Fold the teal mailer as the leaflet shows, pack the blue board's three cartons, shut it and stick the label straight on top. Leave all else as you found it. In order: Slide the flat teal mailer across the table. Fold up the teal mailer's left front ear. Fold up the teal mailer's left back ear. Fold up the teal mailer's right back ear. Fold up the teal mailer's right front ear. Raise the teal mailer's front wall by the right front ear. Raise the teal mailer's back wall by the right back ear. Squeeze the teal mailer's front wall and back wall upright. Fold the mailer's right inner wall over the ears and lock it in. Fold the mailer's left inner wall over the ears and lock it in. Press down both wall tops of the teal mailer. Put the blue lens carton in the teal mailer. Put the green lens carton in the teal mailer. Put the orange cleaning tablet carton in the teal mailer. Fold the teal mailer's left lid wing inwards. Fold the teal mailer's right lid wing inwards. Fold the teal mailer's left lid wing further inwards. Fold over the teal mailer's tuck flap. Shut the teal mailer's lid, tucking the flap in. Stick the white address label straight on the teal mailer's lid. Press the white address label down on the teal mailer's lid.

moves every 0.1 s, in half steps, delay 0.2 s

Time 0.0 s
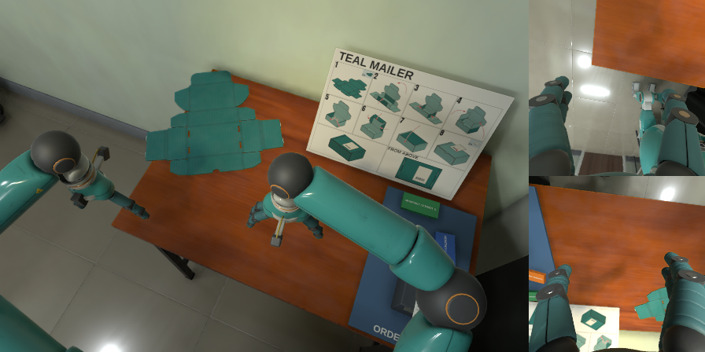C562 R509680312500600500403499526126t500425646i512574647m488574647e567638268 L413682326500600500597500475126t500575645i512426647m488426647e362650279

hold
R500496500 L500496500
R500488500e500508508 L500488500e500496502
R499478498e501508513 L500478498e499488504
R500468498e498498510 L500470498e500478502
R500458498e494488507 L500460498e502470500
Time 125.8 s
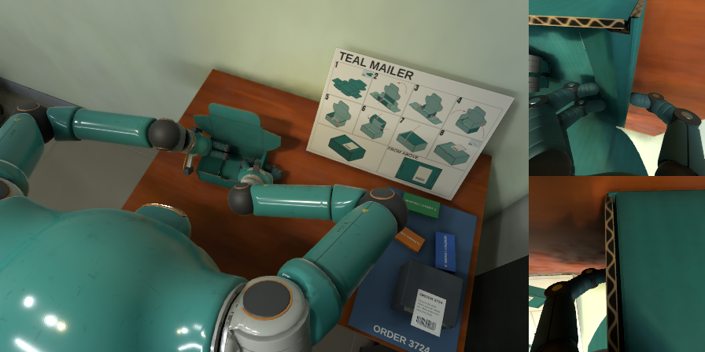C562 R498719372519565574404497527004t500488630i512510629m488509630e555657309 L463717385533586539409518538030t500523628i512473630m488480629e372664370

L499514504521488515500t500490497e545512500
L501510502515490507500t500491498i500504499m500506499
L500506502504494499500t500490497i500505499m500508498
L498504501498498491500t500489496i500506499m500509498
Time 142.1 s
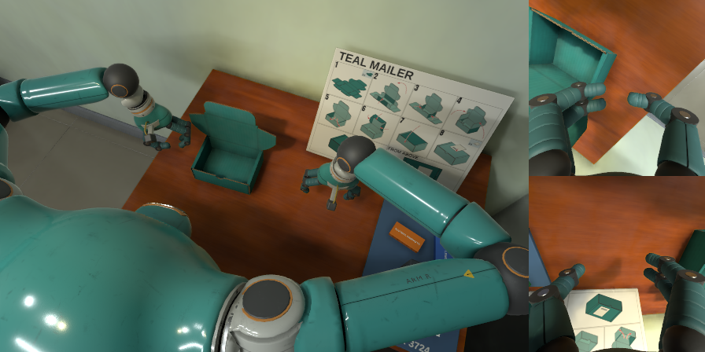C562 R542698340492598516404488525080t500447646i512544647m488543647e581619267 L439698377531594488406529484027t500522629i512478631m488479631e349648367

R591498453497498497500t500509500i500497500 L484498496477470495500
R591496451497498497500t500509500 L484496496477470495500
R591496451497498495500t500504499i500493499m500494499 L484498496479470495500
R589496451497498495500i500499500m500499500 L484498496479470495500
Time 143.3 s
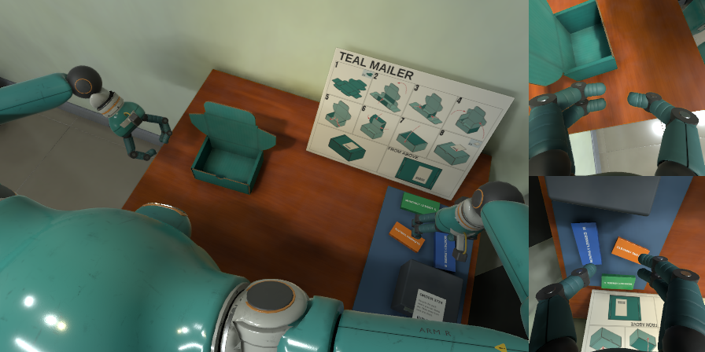C562 R601696309500600510402498522059t500462645i512537646m488538646e577605241 L430696374557578475445513418027t500522629i512478631m488479631e331646354

R545498475 L485498494479470493500
L485498494479472493500
L489500495486482497500
hold
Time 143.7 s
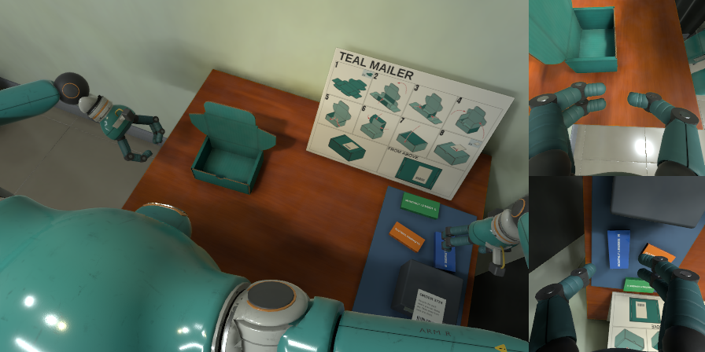C562 R612695304501600508402499521059t500461645i512537646m488538646e577605241 L427696373566572477465502407027t500522629i512478631m488479631e325644348

hold
L502500500500500500500
hold
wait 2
R500498500
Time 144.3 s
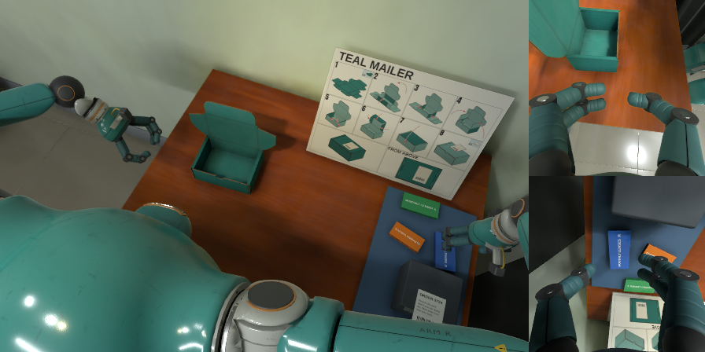C562 R611695304501600508402499521059t500461645i512537646m488538646e577605241 L426695373567571477468500405027t500522629i512478631m488479631e325644347

R502496500 L500498500
hold
hold
hold
Lt500503503i500498502m500498502
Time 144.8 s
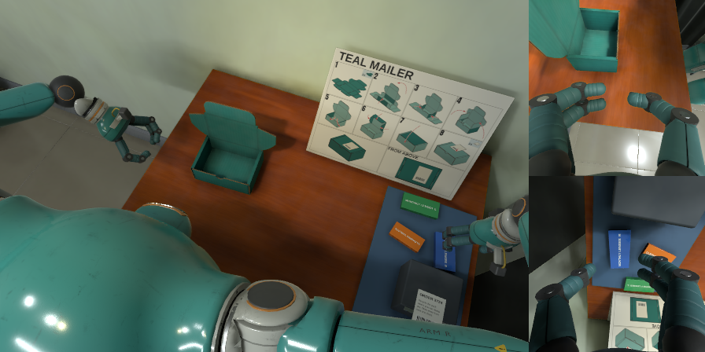C562 R612695304501600508402499521059t500461645i512538646m488538646e577605241 L426695373567571477467500405027t500522629i512478631m488479631e325644347

Lt500519510i500482510m500481510
Lt500548511i500451512m500451512
Lt500565500i500431500m500431500
Lt500561487i500440489m500440489
hold
Lt500517489i500483490m500483490
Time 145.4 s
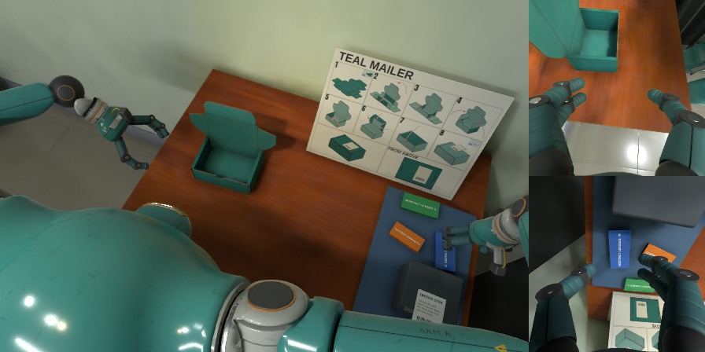C562 R612695304501600508402499521059t500461645i512538646m488538646e577605241 L426695373567571477467500405126t500575640i512423642m488423642e325644347

Lm500493495
Lt500502498
R497510495t500498500i500502500m500502500 Lt500493506i500509505m500509504
R489530485500504498500 Lt500488510i500514508m500513507
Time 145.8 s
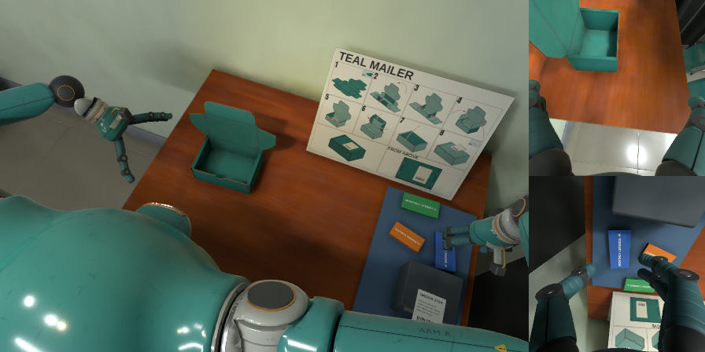C562 R612695304501600508402499521059t500461645i512538646m488538646e577605241 L426695373567571477467500405126t500601626i512397629m488398629e325644347

R488556483 Lt500488510m500512507
R491580488500502500500 Lt500489509i500510506m500512508
R497584495 L500500500t500489508i500512508m500511508
R500572498e511530523 Lt500489508i500512508m500511508
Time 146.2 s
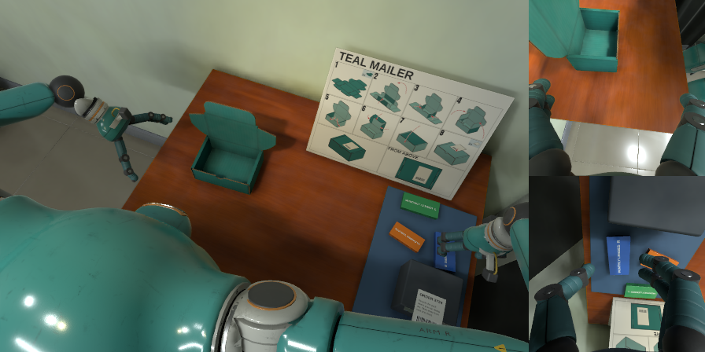C562 R610703302502600508403500523063t500460645i512539646m488539646e577608241 L426695373567571477467500405126t500591635i512410636m488410636e325644347

R500552500e508520520 Lt500496502i500502501m500502501
R500534502 Lt500487505i500509504m500509504
R498524500 Lt500499500i500501500m500503501
Lt500490504i500509504m500510504
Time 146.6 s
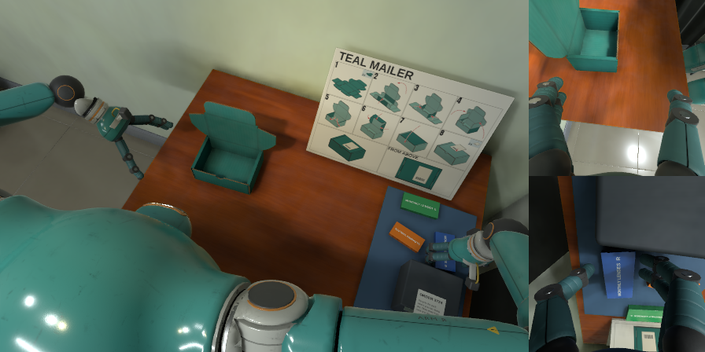C562 R610717301501600508403499523063t500460645i512539646m488539646e579613245 L426695373567571477467500405126t500580643i512420643m488420643e325643347

Lt500481506i500516506m500517506
Ri500501502 Lt500503499i500498500m500499500
Lt500508497i500495499
Rt500500501i500501503
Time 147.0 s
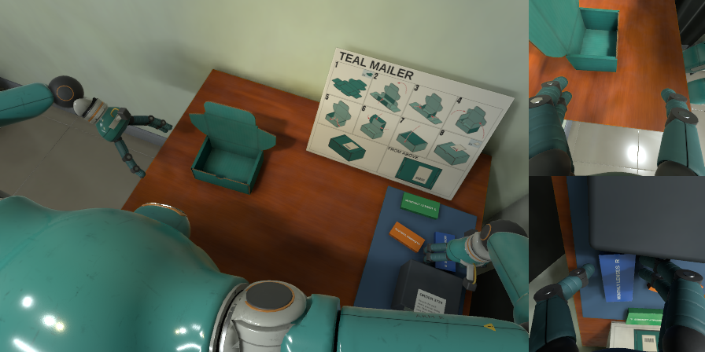C562 R609718302501600508403499523063t500459645i512539645m488539646e579613246 L426695373567571477467500405117t500565648i512431647m488432648e325644347

Lt500505498
Ri500502503 L503496503
hold
L504498501
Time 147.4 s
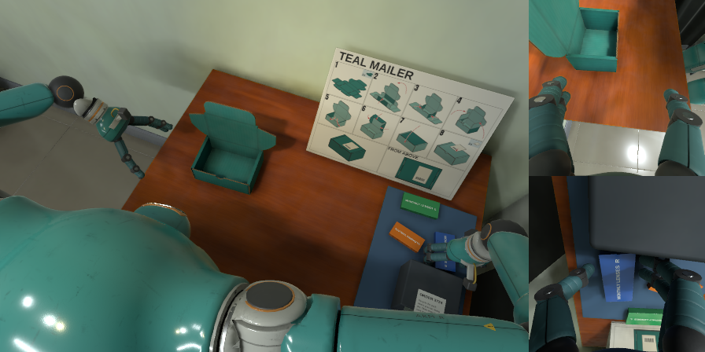C562 R609717302501600508403499523063t500459646i512538646m488539646e579613246 L426695373567571477467500405126t500578644i512423645m488424645e325644347

hold
Ri500503502
Rt500504500i500498502m500497501
R500510498t500505500i500495501m500495501
R500502498m500495500
Rt500505500i500495500m500495500
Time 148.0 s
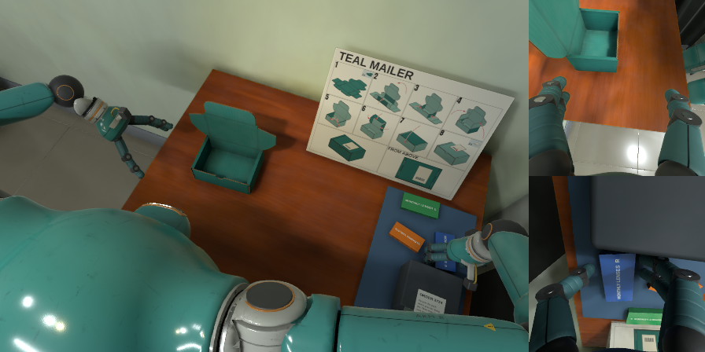C562 R609717302500600508403498523060t500461646i512538647m488537647e579613246 L426695373567571477467500405126t500578644i512423645m488424645e325644347

R502502499t500505500i500495500m500495500
Rt500505500m500495500
Rt500506500i500495500m500495500
Rt500506500i500495500m500495500
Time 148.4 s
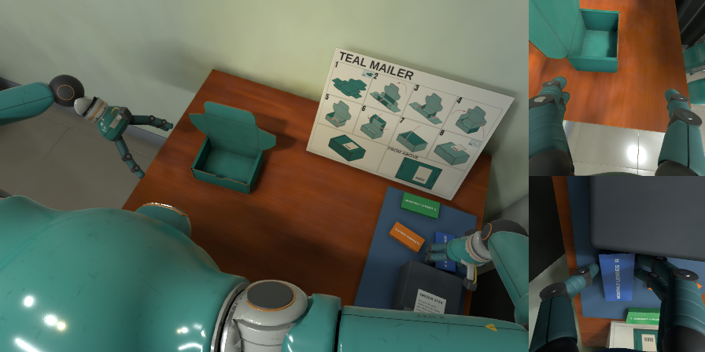C562 R609717302501600508403499523050t500467646i512537647m488532647e579613245 L426695373567571477467500405126t500578644i512423645m488424645e325644347

Rt500501500m500499500
Rt500503499i500498499m500498499
Rt500506498i500496499m500495498
Rt500510497i500493499m500492498
Rm500491498
Rm500490498
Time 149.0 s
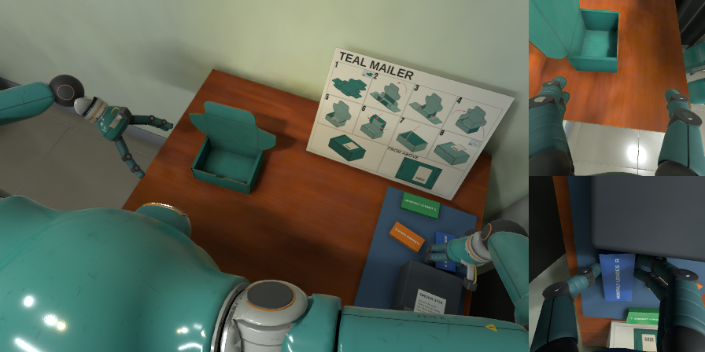C562 R610717301501600508403499523046t500470645i512536646m488531646e579613245 L426695373567571477467500405126t500578644i512423645m488424645e325643347

Rm500489498
R500498500t500508498
R500476500
R500450500
R500422500
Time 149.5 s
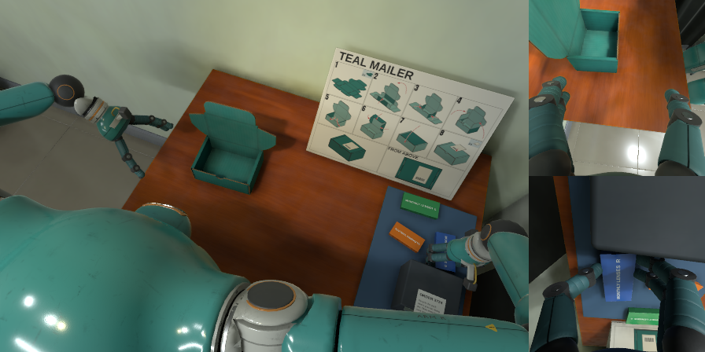C562 R610717301501600508403499523043t500472645i512533646m488531646e579612245 L427695373567571477467500405126t500578644i512423645m488424645e325644347

R496408501
R481418510
R461438526498502501500
R439466541
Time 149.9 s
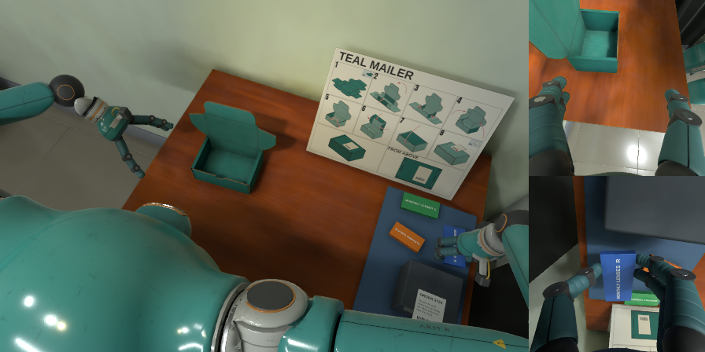C562 R609700301502600508403500523043t500472645i512533646m488531646e576604239 L427695373567571477467500405126t500578644i512423645m488424645e325643347

R422488552498502501500
R415498556496502501500
R415500556496502501500
R415500556497502503500
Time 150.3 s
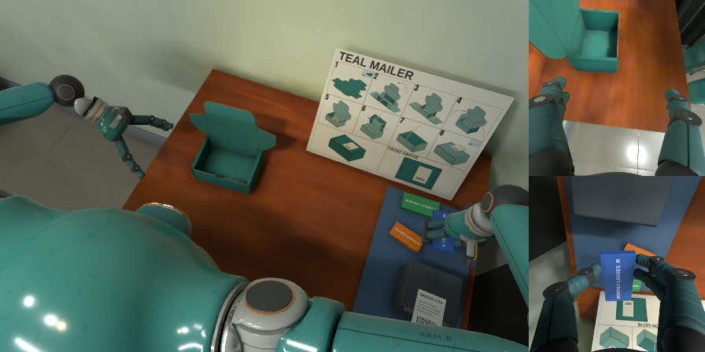C562 R595693310501600506403500524043t500472645i512533646m488531646e577604241 L427695373567571477467500405126t500578644i512423645m488424645e325644347

R415500556497502503500
R415498556498502501500
R415500556498502501500e511524558 Le500502500
R415500556498504501500 Le500494502
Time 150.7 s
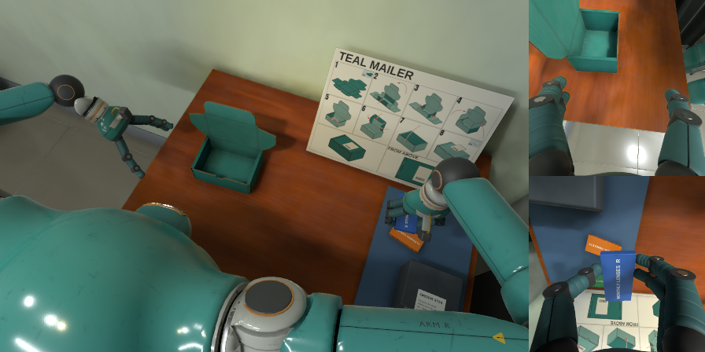C562 R576693322500600504403499526043t500472645i512533646m488531646e579610250 L427695373567571477467500405126t500578644i512423645m488424645e325644347

R416498554496504501500
R413498556
R415500556498502501500
R415500556498502501500
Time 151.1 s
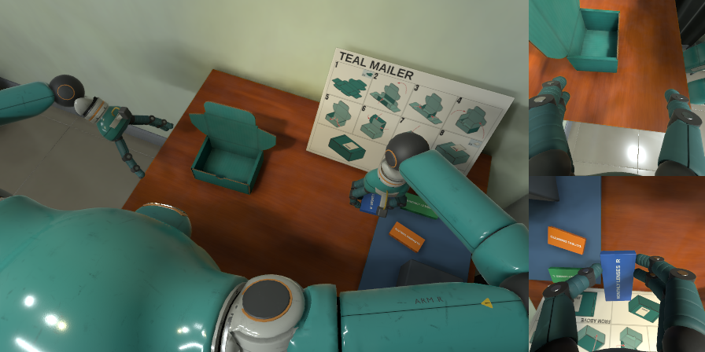C562 R558693333500600501404500528043t500472645i512533646m488531646e580616266 L426695373567571477467500405126t500578644i512423645m488424645e325643348

R415498556498502501500
R415498556498502501500e477520591
R416500554498502501500
R414502552498502501500
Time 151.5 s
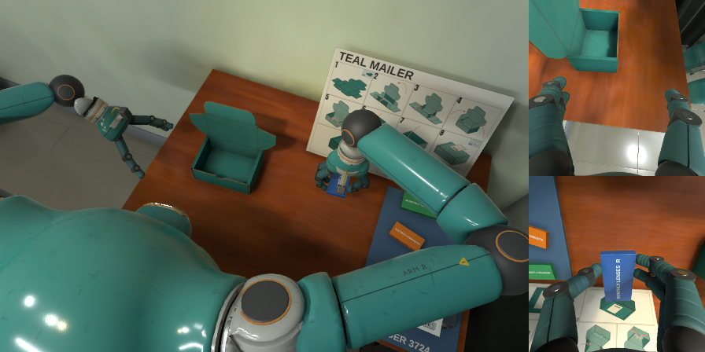C562 R539692345499600499405499530043t500472645i512533646m488531646e577622284 L427695373567571477467500405126t500578644i512423645m488424645e325643348

R411504547
R408506542502502500500
R406508536
R402512527504500499500e449514570
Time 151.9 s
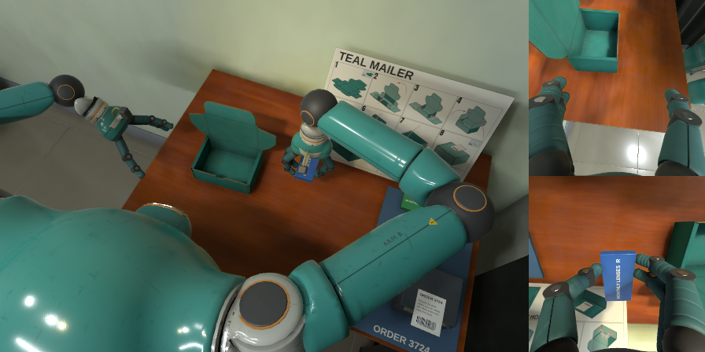C562 R520693355499600498405499531043t500472645i512533646m488531646e568627302 L427695373567571477467500405126t500578644i512423645m488424645e325643348

R401516520507500497500e448512566
R404518517509500498500e445516559
R402518516509500498500
R402516516509500498500
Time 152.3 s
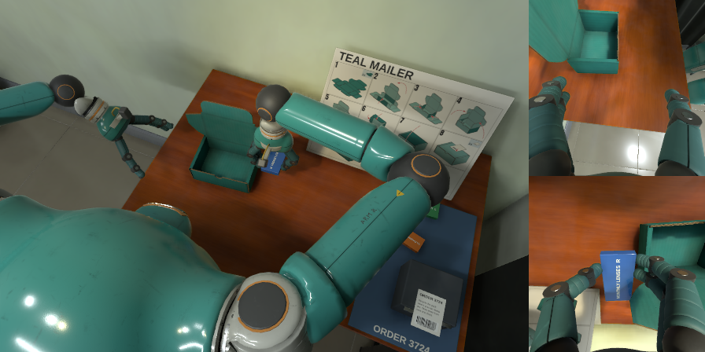C562 R499696360500600501405500532043t500472645i512533646m488531646e557630316 L426695373567571477467500405126t500578644i512423645m488424645e325643348

R402520514507500497500 L500502500
R415516513506500499500
R434512511504500499500
R462508506
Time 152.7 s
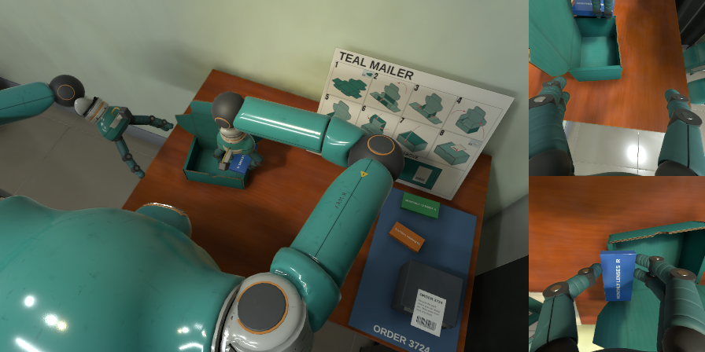C562 R478699363502600506405500532043t500472645i512533646m488531646e542634327 L427695373567571477467500405126t500578644i512423645m488424645e325643348

R485502501502500500500
hold
R502500500
R500500502500498500500
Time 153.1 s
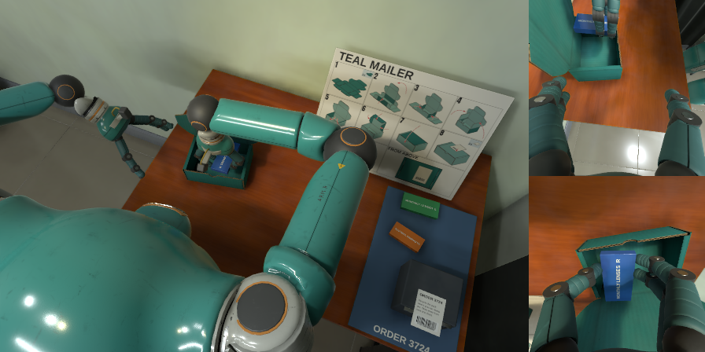C562 R470701364502600508405499532043t500472645i512533646m488531646e538635329 L427695373567571477467500405126t500578644i512423645m488424645e325643348

R485504513498490500500
R470512524496480499500
R473540520498482500500
R486566509500490500500e479530503
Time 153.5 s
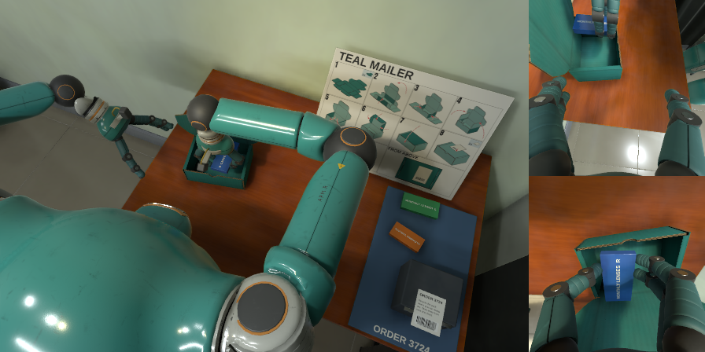C562 R468701366502600507404500527043t500472645i512533646m488531646e534636331 L427695373567571477467500405126t500578644i512423645m488424645e325643348

R498570501
R500554500
R500540500
R500526500
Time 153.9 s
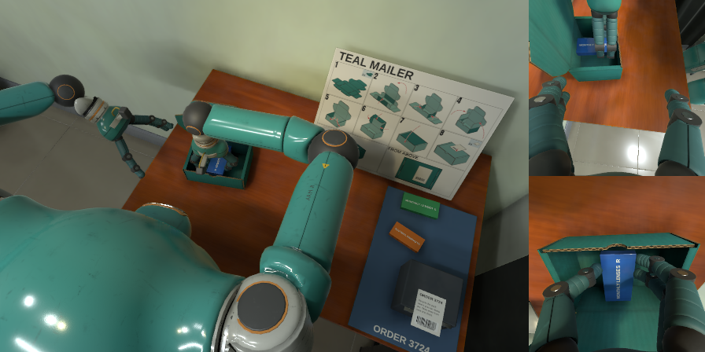C562 R466714368502600507402500520043t500472645i512533646m488531646e531643331 L427695373567571477467500405126t500578644i512423645m488424645e325643348

R500514500
hold
hold
R500502498t500504499i500499500m500494499
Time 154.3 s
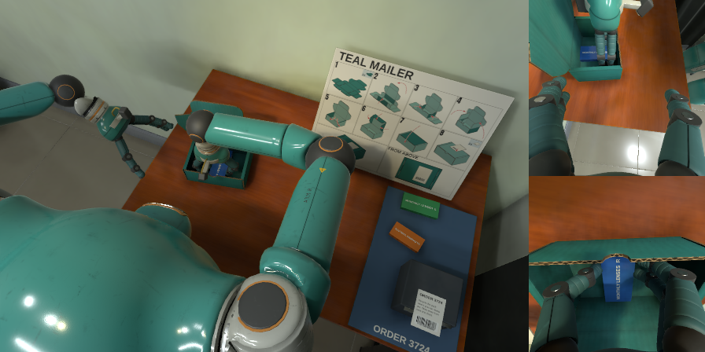C562 R465718368501600507402500520043t500471645i512532646m488530646e530645331 L427695373567571477467500405126t500578644i512423645m488424645e325643348

Rt500501500i500499500m500499500
R500500500t500499500i500501500m500501500
R502494500t500498500i500503500m500503500
R500472500t500497500i500505500m500504500
R500444500t500492500i500507500m500506500
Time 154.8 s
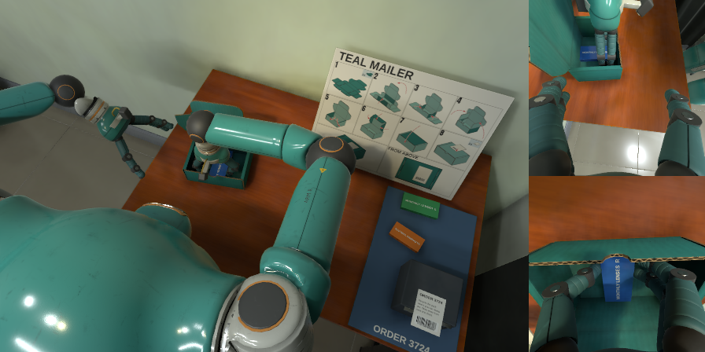C562 R465718368501600507402500520046t500470645i512533646m488532647e531644331 L427695373567571477467500405126t500578644i512423645m488424645e325643348

R502418500i500504501
R513410499i500501501m500503500
R546430496
R579460494e564466470
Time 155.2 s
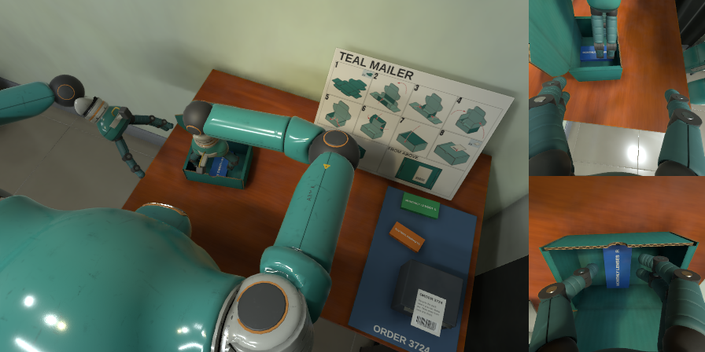C562 R466705368501600507402500520058t500463645i512539646m488537647e533636332 L427695373567571477467500405126t500578644i512423645m488424645e325643348

R598478492
R602484493
R603490491
R603488491498502500500
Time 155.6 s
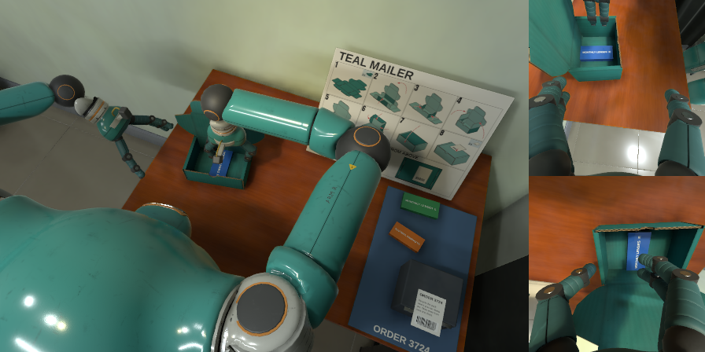C562 R483696367501600507402500520059t500462645i512537647m488537646e549631323 L427695373567571477467500405126t500578644i512423645m488424645e325643348

R603490489498508500500
R600492486500512500500
R600494484500520500500e551482440
R597494479500530500500e545480440
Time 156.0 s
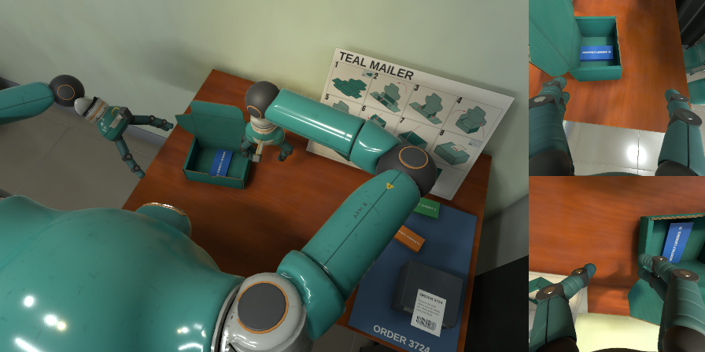C562 R505694365501600507403500524059t500462645i512537647m488537646e562628311 L427695373567571477467500405126t500578644i512423645m488424645e325643348

R589496477500536498500
R579496479500536498500
R573502478498538500500
R569500477500538500500
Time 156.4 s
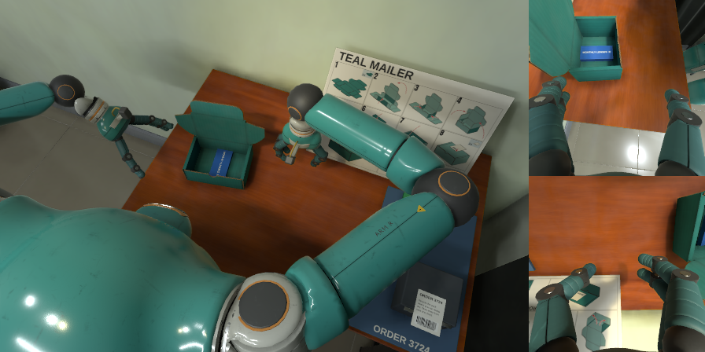C562 R525693362503600507410500544059t500461645i512537647m488537646e571625298 L427695373567571477467500405126t500578644i512423645m488424645e325643348

R569500477500538500500
R569498477500538500500
R569500479500538500500
R570500479500538498500
